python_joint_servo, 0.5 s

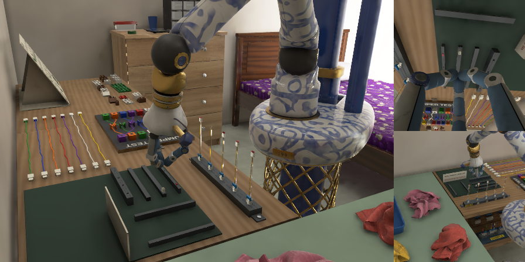R joints -11 40 -31 97 9 51 36, 513 -147 86, -11 -20 -97, 56 -82 11, 1, tips 0 -11 144, 7 3 143, -7 3 143. Torso joints 480. Camera 1073 298 430, -79 -50 -36, -54 84 1
arm.servo_j([-0.193, 0.702, -0.543, 1.691, 0.149, 0.887, 0.637])
arm.gripper.move(0.001)
arm.move_thumb(0.000, -0.011, 0.144)
arm.move_index(0.007, 0.003, 0.143)
arm.move_middle(-0.007, 0.003, 0.143)
torso.move(0.480)

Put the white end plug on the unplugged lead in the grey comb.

arm.servo_j([-0.179, 0.742, -0.524, 1.705, 0.172, 0.828, 0.638])
arm.gripper.move(0.015)
arm.move_thumb(0.000, -0.015, 0.147)
arm.move_index(0.013, 0.008, 0.147)
arm.move_middle(-0.014, 0.008, 0.147)
